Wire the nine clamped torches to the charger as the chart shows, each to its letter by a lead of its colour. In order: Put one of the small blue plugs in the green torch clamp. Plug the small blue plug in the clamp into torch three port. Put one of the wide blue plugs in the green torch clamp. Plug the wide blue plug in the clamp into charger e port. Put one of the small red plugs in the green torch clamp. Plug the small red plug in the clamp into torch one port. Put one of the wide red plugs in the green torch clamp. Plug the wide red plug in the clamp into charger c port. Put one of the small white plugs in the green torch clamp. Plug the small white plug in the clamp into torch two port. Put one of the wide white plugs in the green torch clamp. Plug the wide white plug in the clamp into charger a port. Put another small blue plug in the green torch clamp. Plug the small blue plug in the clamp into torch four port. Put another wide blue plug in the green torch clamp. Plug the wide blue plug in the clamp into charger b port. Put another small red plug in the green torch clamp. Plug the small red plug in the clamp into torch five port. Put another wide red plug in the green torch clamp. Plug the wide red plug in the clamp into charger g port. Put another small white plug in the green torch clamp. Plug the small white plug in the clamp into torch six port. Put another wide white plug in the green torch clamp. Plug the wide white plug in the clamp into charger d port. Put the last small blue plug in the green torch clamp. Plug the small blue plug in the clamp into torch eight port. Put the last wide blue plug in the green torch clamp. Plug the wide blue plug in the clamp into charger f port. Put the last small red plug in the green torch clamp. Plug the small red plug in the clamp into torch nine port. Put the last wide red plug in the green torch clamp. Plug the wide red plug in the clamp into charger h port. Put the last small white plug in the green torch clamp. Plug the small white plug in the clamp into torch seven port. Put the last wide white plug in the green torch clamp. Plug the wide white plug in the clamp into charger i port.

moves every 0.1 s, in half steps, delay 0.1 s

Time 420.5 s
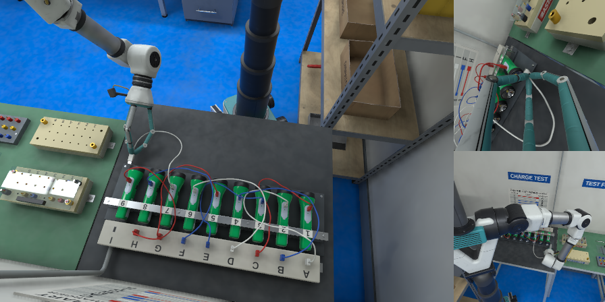C565 R421686335482553417512585552001t500493699i506503700m494502699e399567380

R514410555516526479500
R515402537520530474500
R513400511520532472500
R511406483522532470500e486358533
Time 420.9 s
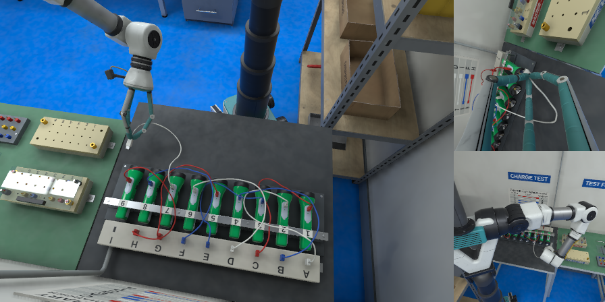C565 R422674343478563426528577557001t500493699i506503700m494502699e396554381

R509416461522534470500e493366537
R506430441522534470500
R502442426522534470500
R502450414524534470500
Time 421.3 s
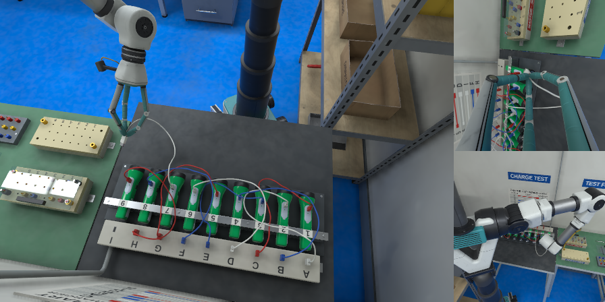C565 R423663338476575438550564558001t500493699i506503700m494502699e395533385

R501454408524534470500
R501456404522534468500
R501460402522534468500
R498466398522534470500
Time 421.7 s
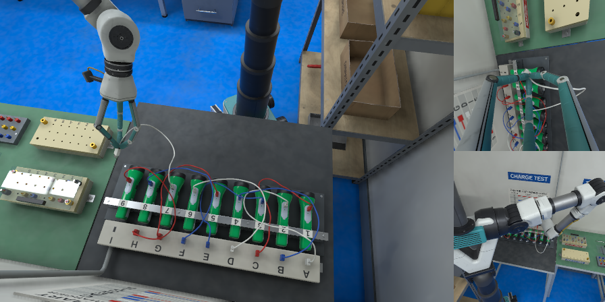C565 R423657324479585452570547554001t500493699i506503700m494502699e396521389

R496474394522534470500
R494482390524534470500e509514463
R494490388522536470500
R493494386522536470500t500506498i488493495m510495496
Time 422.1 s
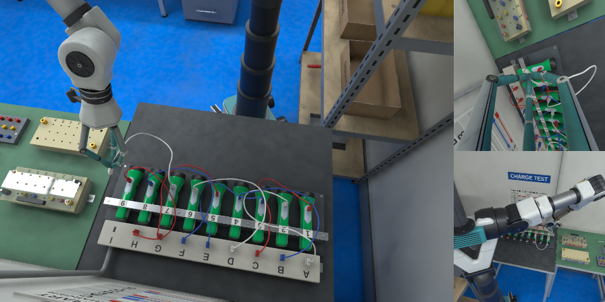C565 R422654308485593467585529544001t500493699i506503700m494502699e397519386

R494498388524536470500t500505498
R494502390524536468500
R494508396524534468500
R495518408524534468500
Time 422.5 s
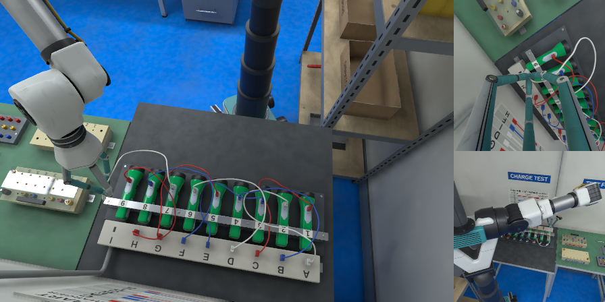C565 R420654291496598480595510529001t500493698i506503700m494502699e398529379

R496528418524534468500
R495540432524534470500
R494548444522534470500
R495556456522534472500
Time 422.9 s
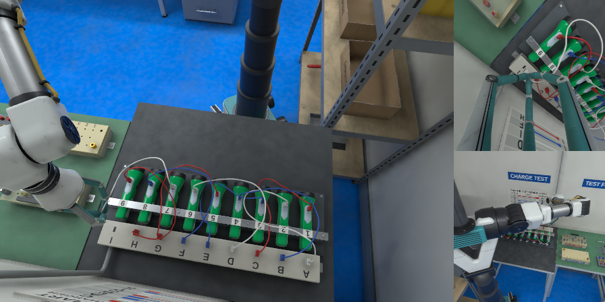C565 R420659278510599492599491511001t500493698i506503700m494502699e401552372

R493562466520532474500
R498558478518526479500
hold
R504518500506510494500
